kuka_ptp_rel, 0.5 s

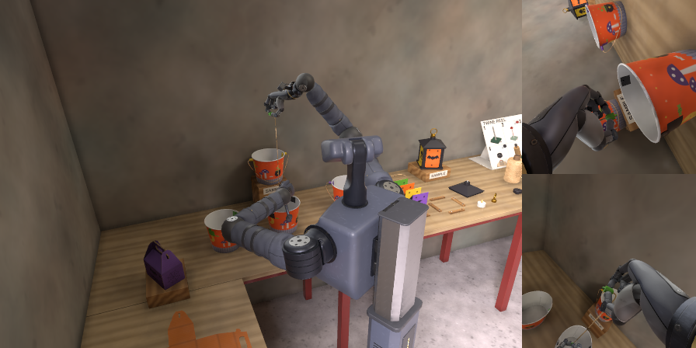R joints 113 31 -52 76 64 -97 43, 607 -187 593, 30 19 -93, 95 -7 30, 1, tips 18 34 106, 18 56 108, 6 45 63, -10 43 55, -22 42 50. L joints 80 3 -92 85 18 -38 -6, 611 -212 203, 91 -13 -40, 14 99 0, 3, tips 17 -32 107, 19 -56 108, 6 -44 74, -10 -40 66, -21 -39 59. Torso joints 649. Base. Camera -526 875 1063, 68 -59 -43, -68 -73 -7

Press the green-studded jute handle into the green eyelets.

R: PTP_REL {A1 -0.39, A2 0.35, A3 0.10, A4 0.95, A5 0.04, A6 -0.11, A7 0.47}
R: GRIP(0.1)
L: PTP_REL {A1 0.25, A2 0.20, A3 0.16, A4 0.59, A5 0.62, A6 -1.14, A7 0.23}
L: GRIP(0.0)
L: SET_thumb({thumb_x 2.4, thumb_y -16.2, thumb_z -10.0})
L: SET_index({index_x 3.1, index_y 14.5, index_z -11.6})
L: SET_middle({middle_x 0.1, middle_y 0.0, middle_z -4.9})
L: SET_ring({ring_x 0.1, ring_y -0.3, ring_z -3.9})
L: SET_little({little_x 1.5, little_y 0.1, little_z -2.5})
